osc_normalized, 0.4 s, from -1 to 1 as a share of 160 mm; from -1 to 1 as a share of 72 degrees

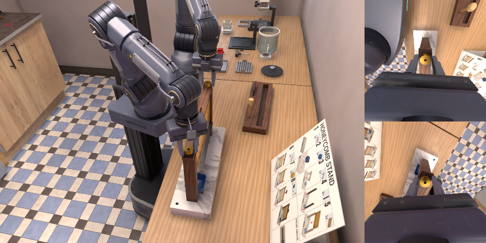R 385 -411 320, 0 0 -100, -73 -68 0, 35. L 288 -56 323, 0 0 -100, 98 21 0, 35. Base. Camera 696 -938 981, -39 64 -66, 88 47 -6

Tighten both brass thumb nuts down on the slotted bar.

[-0.004, -0.003, -0.001, 0.000, 0.000, 0.000, 0.60, 0.000, 0.002, 0.001, 0.001, 0.001, 0.002, 0.62, 0.000, 0.000, 0.000]
